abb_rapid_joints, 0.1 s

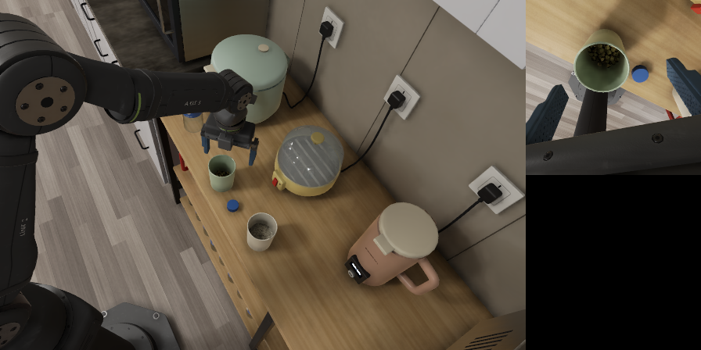R joints 28 39 83 0 58 -28, 519 -268 145, 0 0 -100, 0 -100 0, 110. Camera 12 -412 891, 53 5 -84, 25 -96 10
MoveAbsJ [28.2,39.2,82.6,0.0,58.3,-28.2], vmax, fine, tool0;
g_MoveTo 110.0;

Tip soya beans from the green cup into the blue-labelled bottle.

MoveAbsJ [28.2,39.2,82.7,0.0,58.2,-28.3], vmax, fine, tool0;
